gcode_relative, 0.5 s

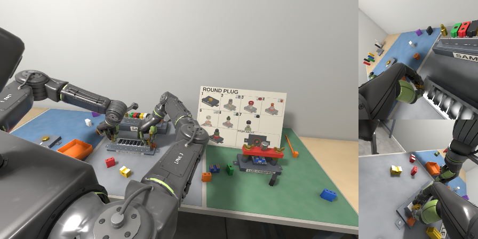R 514 39 947, -1 0 -100, -58 81 0, 10, tips 15 32 124, 24 57 126, 6 58 126, -10 40 66, -22 39 60. L 470 208 946, 1 0 -100, -26 -96 -1, 7, tips 15 -37 124, 24 -57 125, 7 -60 124, -10 -43 56, -22 -42 50. Base. Camera -27 -326 1463, 79 31 -52, 37 -93 2

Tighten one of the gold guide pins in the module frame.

T1 G91 G1 X0.1 Y-0.3 Z-0.1 A-0.1 B-0.4 C-25.0 S0.0
T1 M100 (thumb) -0.6 6.7 -1.5
T1 M100 (index) -1.7 -2.9 -1.4
T1 M100 (middle) 0.1 -2.9 -2.4
T1 M100 (ring) 0.1 -0.5 -4.6
T1 M100 (little) 0.8 0.5 -4.4
T2 G91 G1 X-0.2 Y-0.3 Z0.0 A-0.3 B0.0 C-24.9 S0.0
